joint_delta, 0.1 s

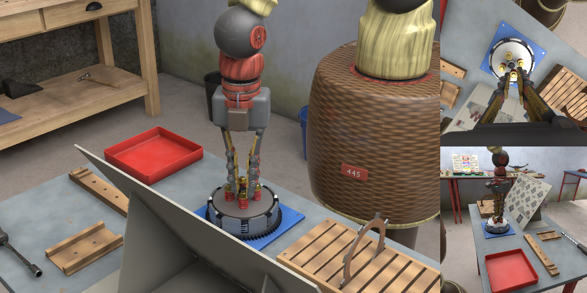R joints 13 11 35 105 0 29 -37, 492 -101 104, 0 0 -100, -40 92 0, 16. Torso joints 269. Camera 1154 331 620, -71 -51 -49, -57 82 -3

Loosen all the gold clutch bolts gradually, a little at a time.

R500501500498502501773500
